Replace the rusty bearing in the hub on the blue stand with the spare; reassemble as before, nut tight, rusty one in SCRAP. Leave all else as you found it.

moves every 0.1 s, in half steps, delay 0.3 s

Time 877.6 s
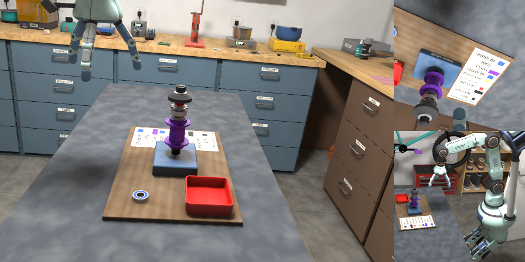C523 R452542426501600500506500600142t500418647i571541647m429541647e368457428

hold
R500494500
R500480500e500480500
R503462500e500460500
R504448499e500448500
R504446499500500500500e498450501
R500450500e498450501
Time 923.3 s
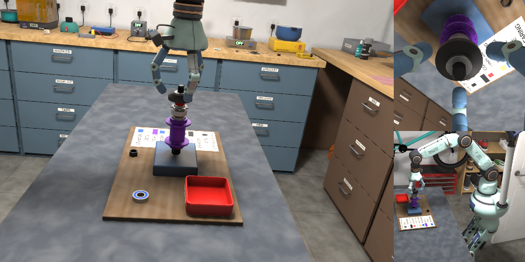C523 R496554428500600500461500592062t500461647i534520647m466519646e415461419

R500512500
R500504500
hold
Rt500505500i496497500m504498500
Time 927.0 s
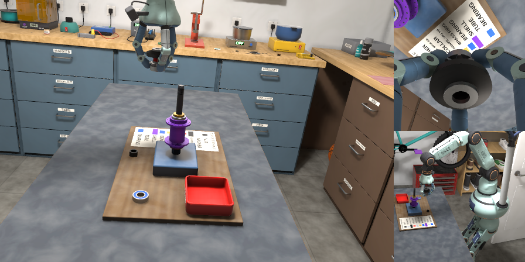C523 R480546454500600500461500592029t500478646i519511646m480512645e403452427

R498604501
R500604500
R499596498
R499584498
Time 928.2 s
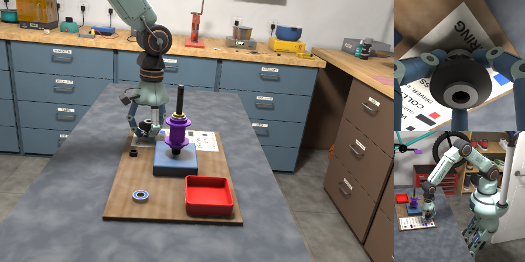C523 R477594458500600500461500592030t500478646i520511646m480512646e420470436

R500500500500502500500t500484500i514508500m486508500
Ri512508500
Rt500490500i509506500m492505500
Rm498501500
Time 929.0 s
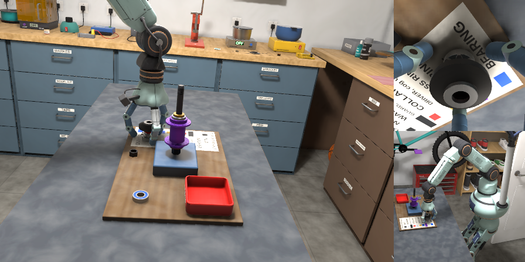C523 R477594458500600500462500592062t500461646i533519646m466520646e420470436

R500402500500496500500
R500392500500494500500
R502392499500494500500
R503390498500494500500
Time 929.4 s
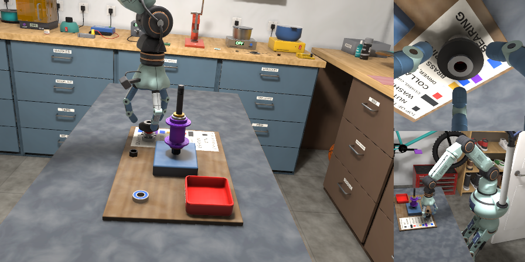C523 R477580458500600500460500592062t500461646i534520646m467520646e415464434

R505396494498494501500
R518408477498494501500
R531422454501492502500t500497500i503501500m497501500
R544452432501492502500
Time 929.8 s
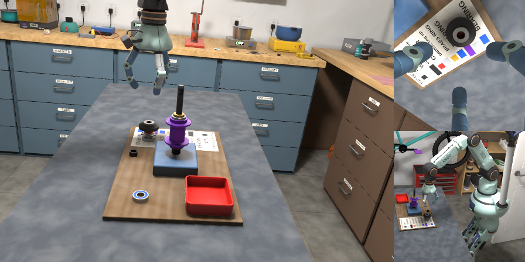C523 R477557458501600500455500590062t500461646i534520646m467520646e406455431

R552478416498492501500
R557494409498492501500i501501500
R553502415500492500500
R544504432
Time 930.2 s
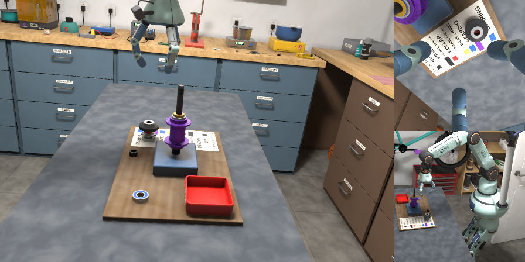C523 R484543447500600500450500587066t500459646i536520646m465520646e404452426

R530502453499496498500
R516500475
hold
R502500499
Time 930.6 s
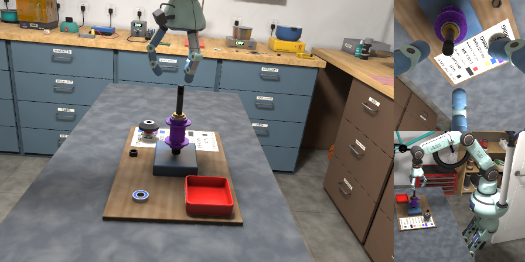C523 R495542430500600500446499584067t500458646i536521646m464520646e411457420

hold
hold
R500528500504500502500
R500558497506500505500
R504582495508500507500
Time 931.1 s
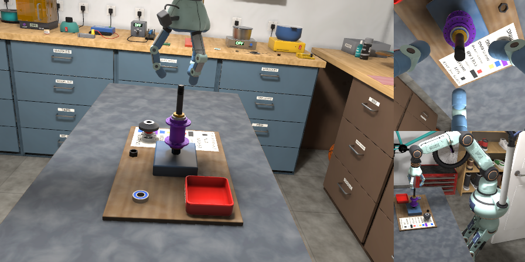C523 R496542428500600500446500584067t500458646i536521646m464520646e413458419

R504590495509500506500
R501586494509500506500
R500570497507500502500
R502550499
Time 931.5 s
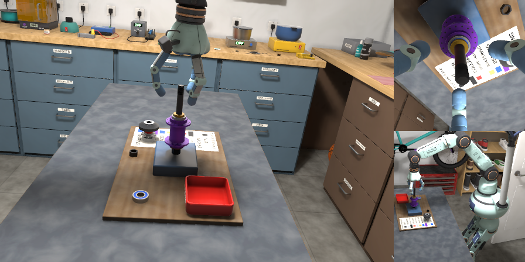C523 R496556428496600504446494584067t500458646i536521646m464520646e417462418

R500534500
R499518498501500502500
R500504500
hold
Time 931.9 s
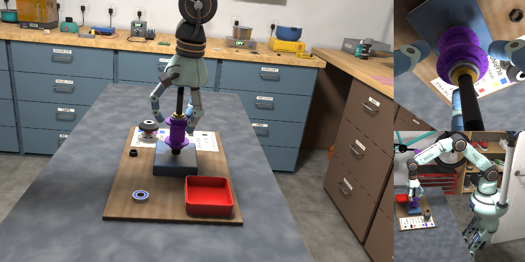C523 R497569427495600508446490583067t500458646i536521646m464520646e422468417

Rt500505500i496498500m504498500
hold
Ri496498500
Rt500505500i496497500m504498500
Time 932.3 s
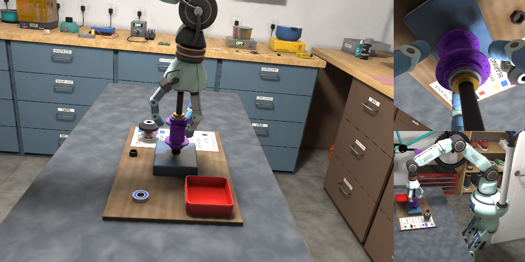C523 R497571427494599509446489583067t500458646i536521646m464520646e423469417

Rt500505500i496497500m499501500
Ri496497500
Rt500505500i500501500m499501500
Rt500505500i501501500
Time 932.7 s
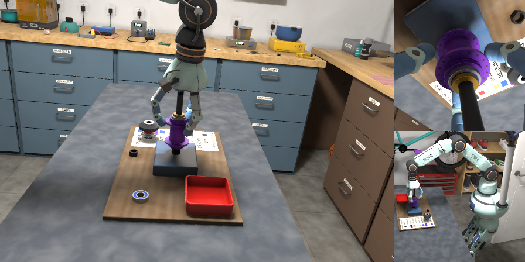C523 R497571427494599509446489583057t500464646i532518647m467519646e423469417

hold
Rt500505500
Rt500505499i493496498m506496499
Rt500516494i478487492m521488493
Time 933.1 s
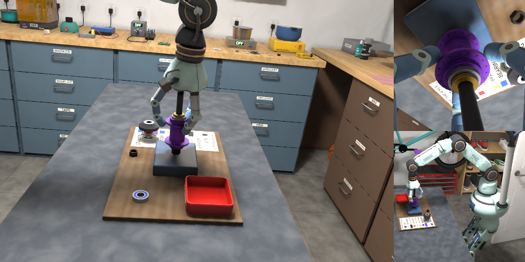C523 R497571427494599509446489583055t500471647i532519647m466520646e423469417

Rt500525487i466480482m533481484
Rt500528485i464479479m536480481
Ri465482480
Rt500516492i475490487m526487487
Ri475491487
